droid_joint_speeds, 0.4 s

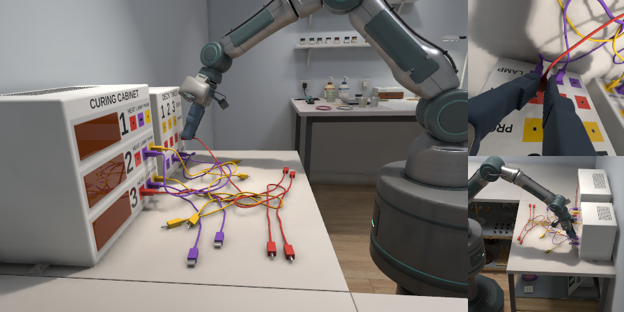R joints -10 36 83 21 42 -26, 714 181 108, 29 30 -91, -40 90 17, 12. Torso joints 38. Base. Camera 164 904 314, 45 -84 -30, -88 -47 -3

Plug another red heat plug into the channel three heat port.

[0.00, 0.02, -0.02, 0.00, 0.01, 0.01, 1.00, 0.000, 0.000, 0.000, 0.000]
